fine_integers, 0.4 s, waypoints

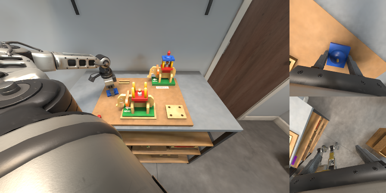R 368 -285 1159, 0 0 -100, 0 -100 0, 110. L 294 552 884, 0 0 -100, 38 92 0, 57. Base. Head 44 45. Camera 98 57 1318, 51 49 -71, 69 -72 0
36784,-28467,115939,-31395,-15,7,11000,29446,55236,88357,6125,30813,-1,5711,0,0,0,7684,7845

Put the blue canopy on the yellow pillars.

36785,-28468,115938,-31395,-15,7,11000,29444,55016,90648,6329,30768,-11,4732,-4,0,2,7679,7845
